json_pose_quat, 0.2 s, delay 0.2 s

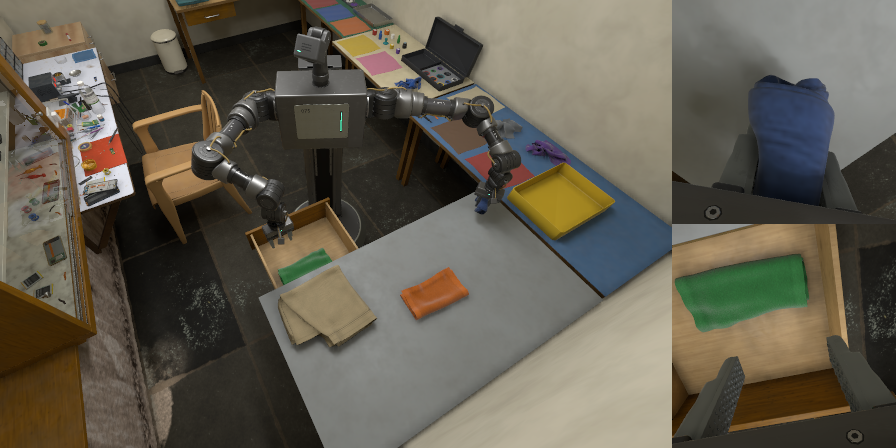R 526 -183 912, 0 0 -100, 45 -89 0, 66. L 326 734 839, 0 0 -100, -50 -86 0, 30. Base. Camera 1220 -4 2038, -56 3 -83, 5 100 1
{"right": {"position": [0.526, -0.183, 0.912], "rotation": [0.000, 0.973, 0.231, -0.002], "gripper": 0.066}, "left": {"position": [0.326, 0.734, 0.839], "rotation": [0.002, -0.966, 0.260, -0.001], "gripper": 0.030}, "base": [0.000, 0.000, 0.000]}

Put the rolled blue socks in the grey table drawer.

{"left": {"position": [0.326, 0.717, 0.856], "rotation": [0.001, -0.963, 0.270, 0.000]}}
